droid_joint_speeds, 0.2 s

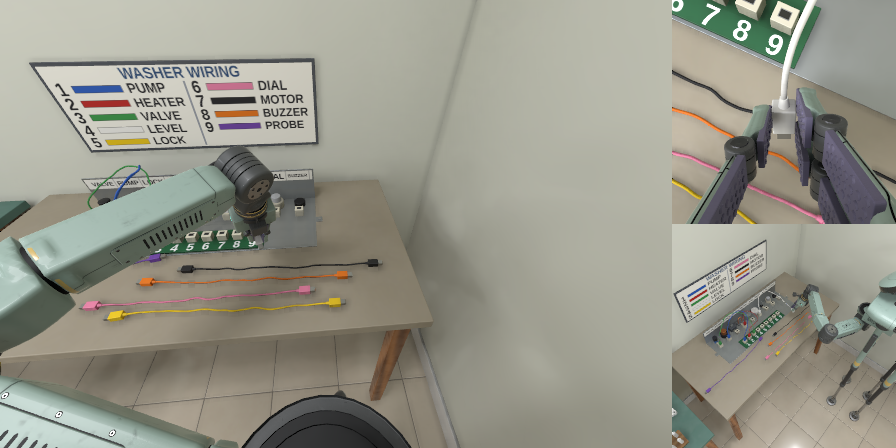R joints -80 105 80 123 96 81 -70, 698 150 122, 39 17 -90, 41 -91 0, 17. Torso joints 601. Base. Head -5 42. Camera 239 -7 554, 74 -6 -67, -9 -100 0

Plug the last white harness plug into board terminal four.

[-0.74, -0.32, 0.01, 0.08, 0.55, -0.61, 0.91, 1.00, 0.000, 0.000, 0.000, 0.00, 0.00, 0.00]
